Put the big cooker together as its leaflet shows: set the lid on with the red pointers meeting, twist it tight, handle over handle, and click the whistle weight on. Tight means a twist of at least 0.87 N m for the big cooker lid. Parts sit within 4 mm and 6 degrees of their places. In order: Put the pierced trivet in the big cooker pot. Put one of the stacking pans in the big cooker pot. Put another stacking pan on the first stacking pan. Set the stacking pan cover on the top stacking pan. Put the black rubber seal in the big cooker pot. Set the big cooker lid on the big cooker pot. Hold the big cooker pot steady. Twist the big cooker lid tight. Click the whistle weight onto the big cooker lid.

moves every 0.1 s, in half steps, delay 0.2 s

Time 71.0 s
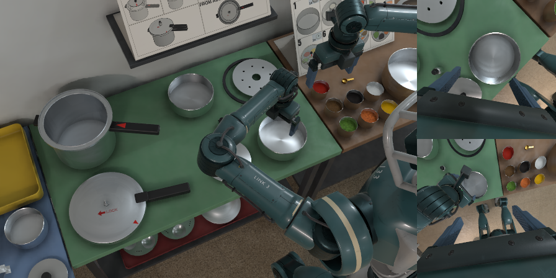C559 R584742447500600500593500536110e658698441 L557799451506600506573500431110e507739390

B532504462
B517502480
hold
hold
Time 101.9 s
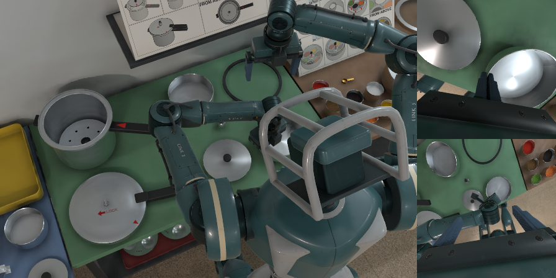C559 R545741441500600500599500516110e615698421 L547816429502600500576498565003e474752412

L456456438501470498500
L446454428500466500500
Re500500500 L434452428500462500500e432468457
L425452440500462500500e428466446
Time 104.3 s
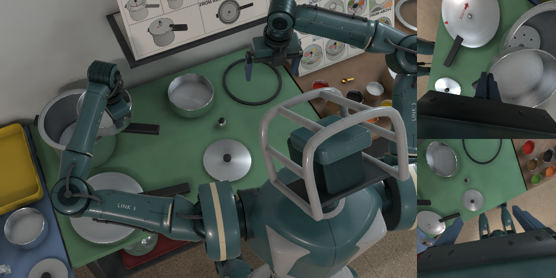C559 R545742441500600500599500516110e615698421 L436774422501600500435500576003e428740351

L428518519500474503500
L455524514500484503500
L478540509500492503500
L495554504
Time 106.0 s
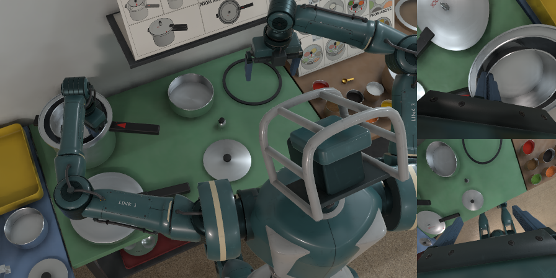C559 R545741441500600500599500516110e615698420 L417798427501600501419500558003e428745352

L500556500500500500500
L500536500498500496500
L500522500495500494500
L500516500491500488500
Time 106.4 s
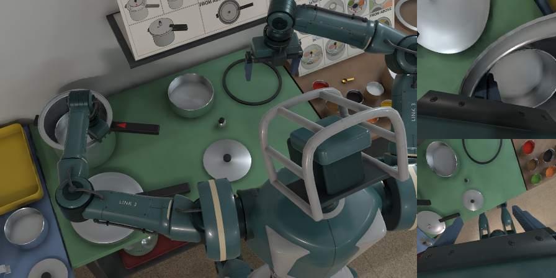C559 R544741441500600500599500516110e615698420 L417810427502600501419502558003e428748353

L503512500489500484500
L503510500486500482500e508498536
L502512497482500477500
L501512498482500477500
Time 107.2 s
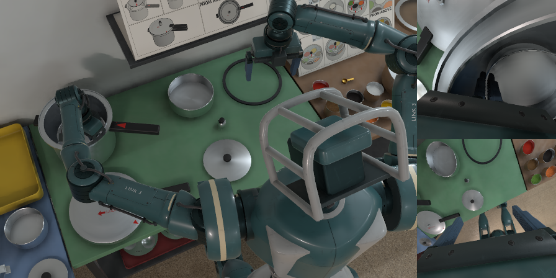C559 R545741441500600500599500516110e615698420 L417814427524596485422529556006e432750367

L501502498498500496500
hold
hold
L500500500500500500500
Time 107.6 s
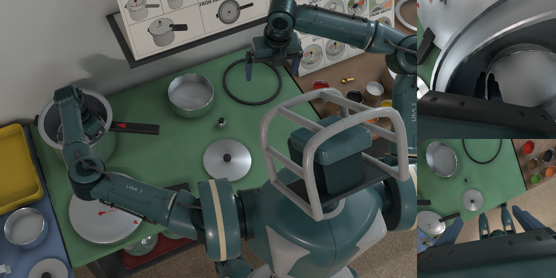C559 R545741441500600500599500516110e615698420 L417814427525595484422530556007e432750367

hold
hold
hold
L500502500498500499510
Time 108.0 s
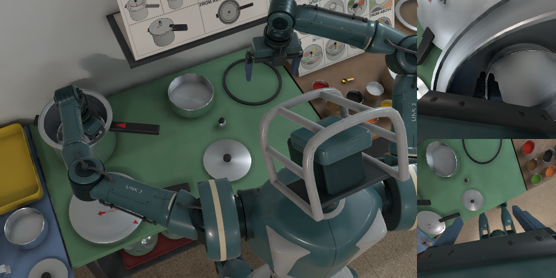C559 R545741441500600500599500516110e615698421 L417814427524596485422529556006e432750367

L500502500498500499505
hold
hold
hold
hold
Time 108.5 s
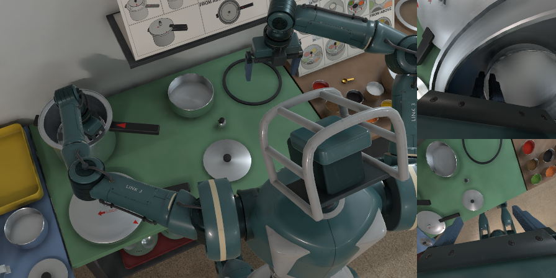C559 R545741441500600500599500516110e615698421 L417814427525596484422529556011e432750367

L497486500498500496500
L495470504
L492452507502500501500
L490438507504500508500
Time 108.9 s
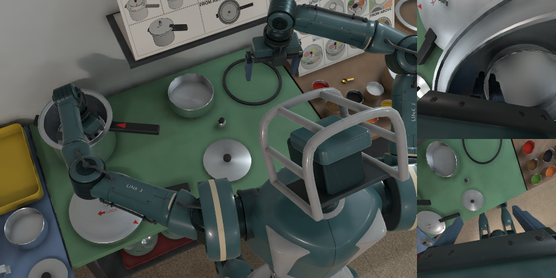C559 R545741441500600500599500516110e615698420 L417812427526595483423531555011e432750368

L487418508509500512500
L488410509509500514500
L491420508508500513500
L498440506506502512500
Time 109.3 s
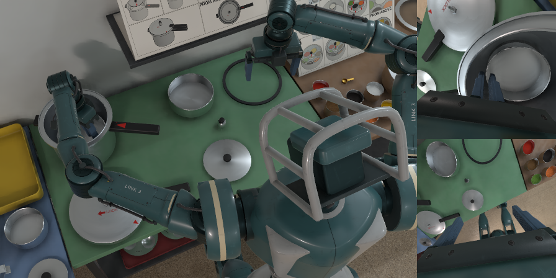C559 R545741441500600500599500516110e615698421 L414795429519597489421522557011e431744366

L519464504506508512500
L542480504509514514500
L562490504511518518500
L578492506513522522504
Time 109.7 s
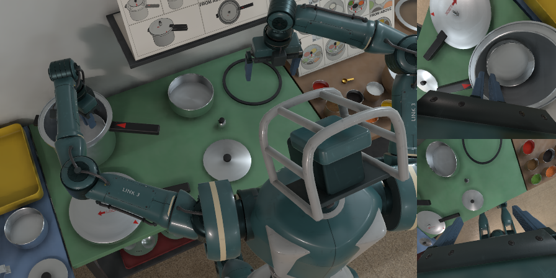C559 R545741441500600500599500516110e615698421 L418786430509599493422511562011e430741362

L588494508515524524500
L593496512516526522507
L595498516516526519500e502490504
L601500522515526516510
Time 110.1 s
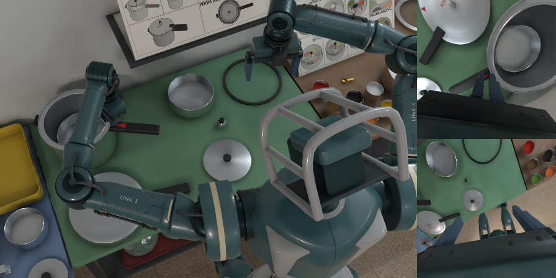C559 R545741441500600500599500516110e615698421 L436785432491600504434491574011e429741357

L601504532512526511500
L598510543506526505503
L589520554503524500500
L585530560501524498500
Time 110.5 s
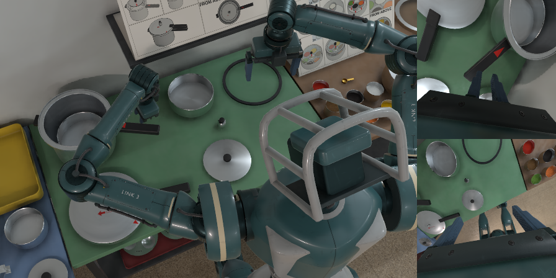C559 R545741440500600500599500516110e615698420 L455785437484598515448479583024e430739361

L581542562501524498500
L579550558500524500500
L574558555500524500500
L568564553501522498500e540516560
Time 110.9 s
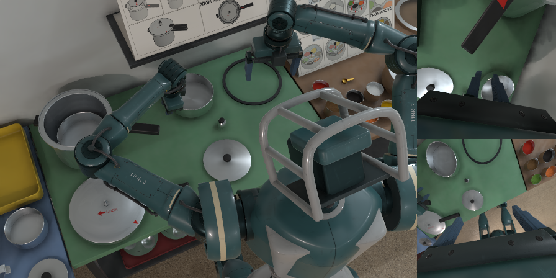C559 R545741441500600500599500516110e615698420 L473792450487598518464479591024e436740377

L560566550501520498500
L551560545503520500500
L537546535501514498500
L522530524500510500500
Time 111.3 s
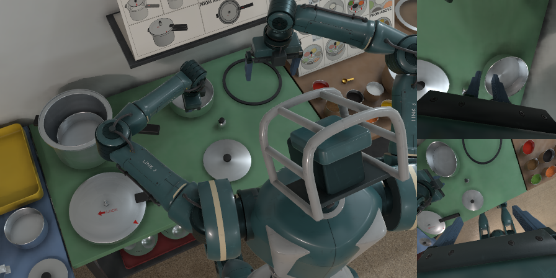C559 R545741441500600500599500516110e615698420 L488807462491598520480478596024e447745393

L510514513
hold
L500500500
hold
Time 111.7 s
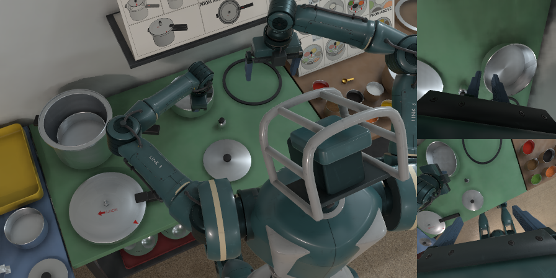C559 R545741441500600500599500516110e615698421 L491811465491598520484479596024e450747396

hold
L498504499495500496500
L498510499490500493500
L498516499483500490500
L497520498477500488497
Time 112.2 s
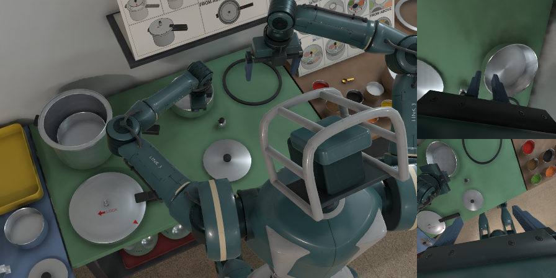C559 R545741441500600500599500516110e615698420 L491812465494598517484482597024e450748396

L496520499478500489500
L496518499485500494500
L498522499492500497500
L500526500
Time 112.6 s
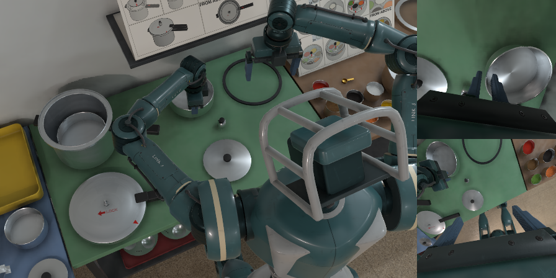C559 R545741441500600500599500516110e615698420 L491816465501600504483496598021e453750398

L500518500
hold
hold
L500500500500500500479
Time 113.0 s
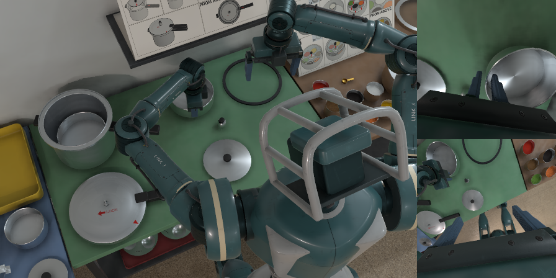C559 R545741441500600500599500516110e615698420 L490820465502600502483499599021e454753399

hold
hold
hold
hold
hold
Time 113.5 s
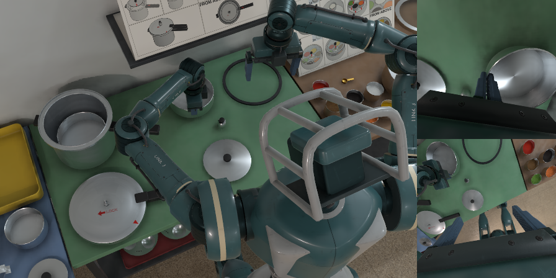C559 R545741441500600500599500516110e615698421 L490820465502600502483499599003e454753399

L500492500
L501484498504498501500
L499482492512494501500
L496482482518490503500
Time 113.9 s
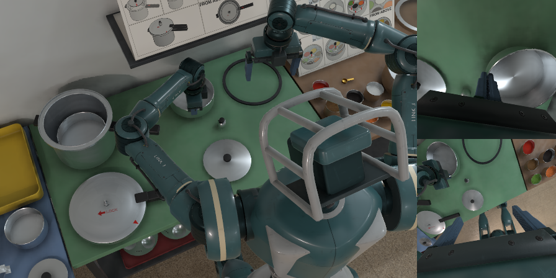C559 R545741441500600500599500516110e615698421 L490819465502600501483499599003e454752399

L487462468516488505500
L478438456514486505500
L469420452510486503500
L463414450504486501500
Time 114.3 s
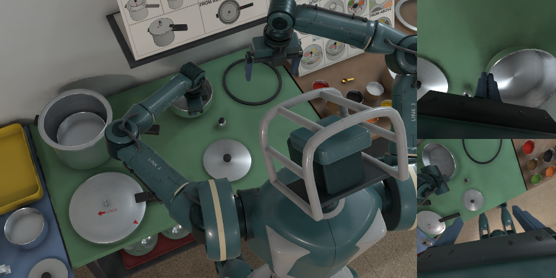C559 R544741441500600500599500516110e615698421 L489814461499599511477489597003e448750394

L454412451502486501500
L447412453499488502500e467462443
L440418453499488502500
L431426452496488502500
